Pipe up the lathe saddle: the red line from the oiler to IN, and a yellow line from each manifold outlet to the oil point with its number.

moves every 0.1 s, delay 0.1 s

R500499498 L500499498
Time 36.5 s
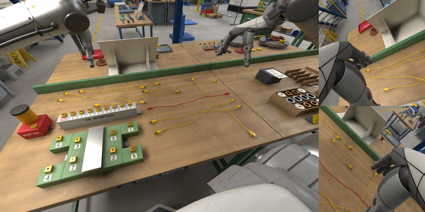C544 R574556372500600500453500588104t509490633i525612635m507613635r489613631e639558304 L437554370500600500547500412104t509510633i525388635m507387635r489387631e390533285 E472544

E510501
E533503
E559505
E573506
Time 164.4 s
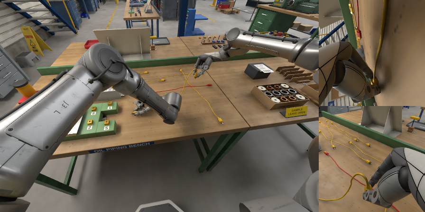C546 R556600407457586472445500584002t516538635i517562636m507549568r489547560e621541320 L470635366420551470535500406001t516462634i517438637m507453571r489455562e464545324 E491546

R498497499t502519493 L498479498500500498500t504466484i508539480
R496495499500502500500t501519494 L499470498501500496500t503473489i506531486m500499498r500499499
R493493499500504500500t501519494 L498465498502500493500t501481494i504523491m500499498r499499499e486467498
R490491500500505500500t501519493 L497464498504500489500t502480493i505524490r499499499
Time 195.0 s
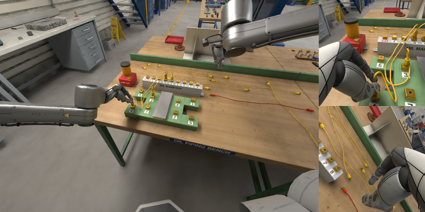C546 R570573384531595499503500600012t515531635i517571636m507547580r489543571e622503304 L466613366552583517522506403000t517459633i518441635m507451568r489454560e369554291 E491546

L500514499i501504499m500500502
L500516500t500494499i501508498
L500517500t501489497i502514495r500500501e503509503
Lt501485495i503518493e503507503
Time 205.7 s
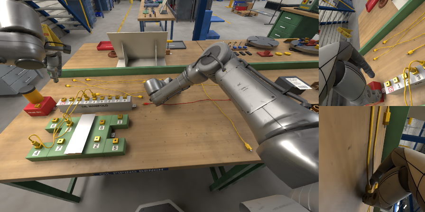C546 R533634412586551506493500600008t516533635i516567636m507547581r489543571e551552344 L400573359470595491531500405016t515472634i517427635m507453580r489456571e369507269 E491546

Rt501508499i501492499
Rt501505499i501495499
Rt502515495i503486495m500500498r500500499
Rt503525491i505476490m500500496r500500497
Rt504532487i506470486
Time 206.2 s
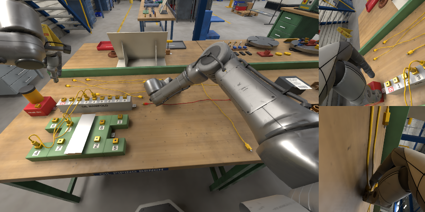C546 R533633412586551507493500600004t516536635i517564636m507547580r489543571e551552344 L400573359470595491531500405016t515472634i517427635m507453580r489456571e369507269 E491546

Rt504530487m500500497r500500497
Rt503529488m500500497r500500497
Rt503529488i505470486m500500497r500500497
Rt503530487m500500497r500501497
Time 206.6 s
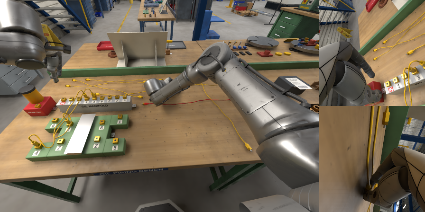C546 R533633413586551507493499600001t516538635i517563636m507547575r489543567e551552344 L400573359471595491531500405016t515472634i517427635m507452580r489456571e369507269 E491546

Rt503534484i506466483m500500497r500501497
R501501498t504538482i508463480m500500497r500501497
R501500499t503538481i507462479m500500497r500501497
R501495499t503538481m500500497
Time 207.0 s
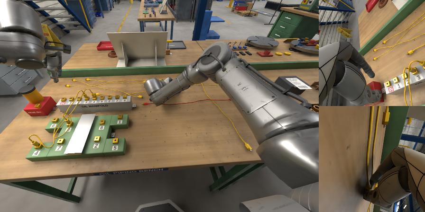C546 R533633412586551507493500600001t516538634i517563636m507547572r489545563e551552344 L400573359470595491531500405016t515472634i517427635m507452580r489456571e369507269 E491546

R501489498t503538481m500501497r500501498
R502482499500500502500t501534484i506464481r500502499
R503478498499499504500t500526489i505471487m500501498r500501499
R505475499499499507500t498518493i503479492m500501498r500501499
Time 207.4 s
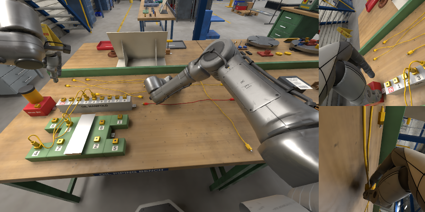C546 R533629412585553507492500600001t517539634i518563636m507548568r489546560e553548343 L400573359471595490531500405016t515472634i517427635m507453580r489456571e369506269 E491546

R505473499498499510500t498518493m500500499
R506473499497499513500t497519493i503480492e526474497
R507473499497499516500t497521492i502479491m500500501e531474495
R507473499497499518500t498525490i504475489r500500501e536478493 L501499499
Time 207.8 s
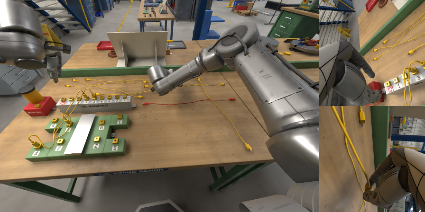C546 R534619412576564507490502599002t516537634i518563636m507549567r489547559e564537343 L400573359471595491531500405016t515472634i517427635m507453580r489456571e368507269 E491546

R508474499497499518500t497521492i504478491e538482491
R509474499497498518500t497525491i505475489e536484490
R508474500497498519500t497529488i505471486e535486489
R508475500496499519500t498532486i506468484 L502500500
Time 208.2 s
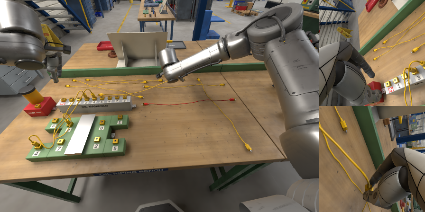C546 R536609412557582505487503599002t516537634i517562636m507549567r489547560e580528339 L400573359471595491531500405016t515472634i517427635m507453580r489456571e368507269 E491546

R509476499496498518500t497531487i505470485 L503501501500501501500
R509477500497498518500t497532486i504469484 L507504505499501503500
R509478501497498519500t498535484i505466482 L512507509499501506500
R510481502496499518500t497534485i504467483 L517511514498501508500
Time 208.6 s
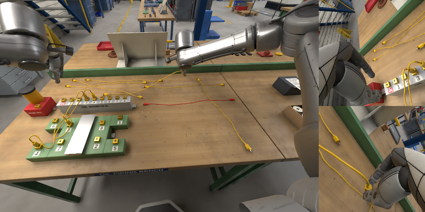C546 R538599412532595502483504598002t516538634i519562636m507549567r489547560e595524333 L401575360469594490530500405016t515472634i517427635m507453580r489456571e370507271 E491546

R510482503496499517500t497535484i504466482 L521515517497501510500
R510482504497498518500t497534485i505467483 L525519522497502513500
R509482504497498519500t495528488i504472487e518500489 L529523526497503515500e544507551
R510483504497498518500t494525490i503476489r500500499 L532524527497503516500
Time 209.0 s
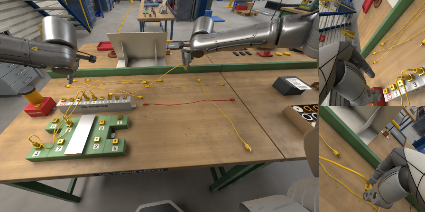C546 R541592413506600497479504598002t516538634i519562636m507549567r489547560e606523327 L409581368455588487528500404016t515472634i517427635m507452580r489456571e380508287 E491546

R510483505497498518500t494521492i503479491 L533524528497503517500
R510483504497499519500t494525490i504475489 L532525528496503517500
R509483504497499518500t495520493i504481492 L532526528496503516500
R507487503497498517500t495521492i504479491 L531526526497503515500e558528536
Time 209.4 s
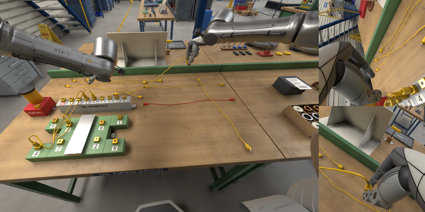C546 R544584415479597492476503597002t516537634i517562636m507549567r489547559e613524322 L421591381434573484524500403016t515472634i517427635m507452580r489456571e402514308 E491546

R505492503497498516500t495519494i501482493r500500501 L530527524497503514500e557531530
R501501502498499513500t494519493 L529528521498502512500e553535524
R497511500498499510500t494519494i497484494 L528530517499502509500
R493519498499499507500t494519493i499482493 L526528513499502506500
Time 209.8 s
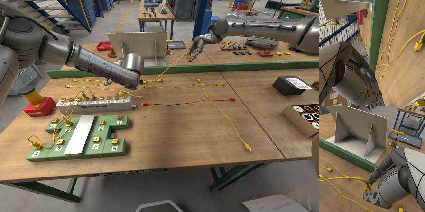C546 R545582417457589487473501596002t516537634i521562636m507549567r489547560e617529321 L434603392420557483521500402016t515472634i517427635m507452580r489456571e425526321 E491546

R491523497500500504500t494519493i501481492 L523527509499501503500
R490524497500500502500t494519493i504479492 L519523505500501501500
R491522497t494519493e493510508 L514518502
R493516497t494519493i503480492 L509512500
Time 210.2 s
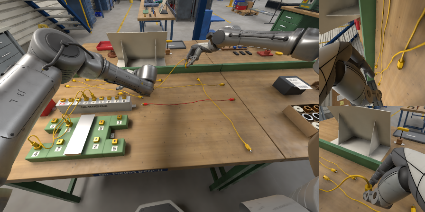C546 R542591417451586486472500596002t516537634i517563636m507549567r489547560e617535322 L445614397416551482520499402016t515472634i517427635m507452580r489456571e439539325 E491546

R495510497t494519493i501481492 L505507499
Rt494519493i502481492 L502503499
Rt495520493 L500500499
Rt495520493
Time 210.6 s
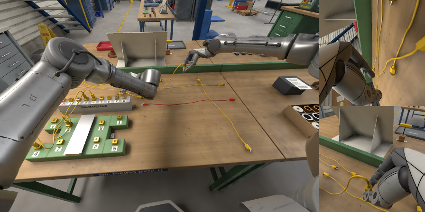C546 R540597416450586486472500596003t516537634i517562636m507549567r489547560e616536323 L448618397416552483519500402016t515472634i517427635m507452580r489456571e442543325 E491546

Rt495520493
Rt495520493
R499499498t495520493
Rt495520493 L498499498
Rt495520493 L497499498
Rt495520493
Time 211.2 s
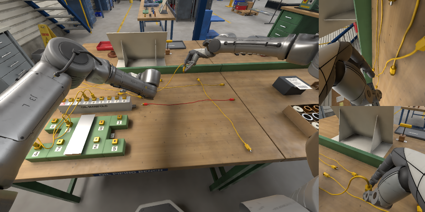C546 R540597416450586486472500596003t516537634i517562636m507549567r489547560e616536323 L448618397416552483519500402016t515472634i517427635m507452580r489456571e442543325 E491546

Rt495520493 L498499499
Rt495520493
Rt495520493
Rt495520493 L499498498
Rt495520493 L499493498
